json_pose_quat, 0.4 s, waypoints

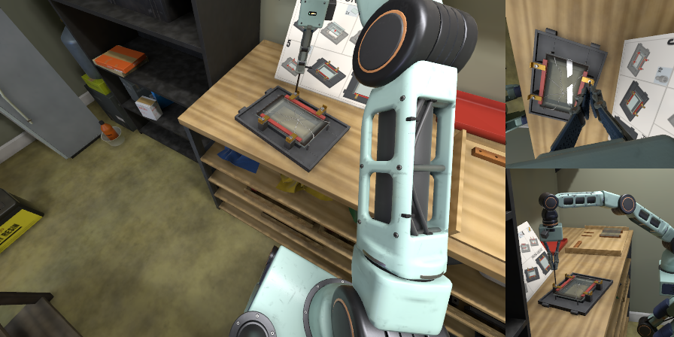R 565 343 1029, -1 0 -100, 95 32 -1, 4. Base. Head 30 58. Camera -21 170 1393, 46 27 -85, 51 -86 0
{"arm": {"position": [0.565, 0.343, 1.029], "rotation": [0.001, -0.584, -0.812, 0.004], "gripper": 0.004}, "base": [0.000, 0.000, 0.000], "head": [0.530, 1.014]}

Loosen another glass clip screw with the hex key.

{"arm": {"position": [0.565, 0.342, 1.030], "rotation": [-0.002, -0.876, -0.482, 0.001], "gripper": 0.000}}
